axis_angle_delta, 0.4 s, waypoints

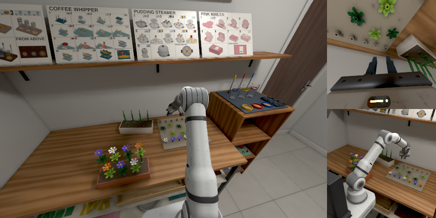R 770 -87 175, 44 23 -87, -47 88 0, 26. Base. Camera 10 131 765, 81 -18 -56, -21 -98 0

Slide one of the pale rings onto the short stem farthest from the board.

position: 2.0 -1.9 -10.8; rotation: 0.01 -0.03 1.00 6.5
base: 0.0 0.0 0.0
